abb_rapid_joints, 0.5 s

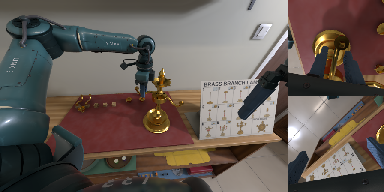R joints 139 43 -100 115 -48 97 -109, 320 -148 343, 0 0 -100, 0 100 0, 110. L joints 125 42 -117 101 -67 85 155, 454 208 216, -1 3 -100, 97 23 0, 30. Torso joints 346. Base. Head 26 37. Camera 107 38 488, 72 35 -60, 44 -90 0
T_ROB_R: MoveAbsJ [139.0,42.6,-100.1,114.6,-47.8,97.0,-108.6], vmax, fine, tool0;
T_ROB_R: g_MoveTo 110.0;
T_ROB_L: MoveAbsJ [124.7,42.1,-117.4,101.0,-66.5,84.6,154.5], vmax, fine, tool0;
T_ROB_L: g_MoveTo 29.7;
Set_torso [345.8];
Set_base [0.0,0.0,0.0];
Set_head [25.8,37.2];

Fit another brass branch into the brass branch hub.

T_ROB_L: MoveAbsJ [126.8,41.4,-116.6,99.3,-64.4,87.1,153.1], vmax, fine, tool0;
Set_base [-0.1,-0.1,0.0];
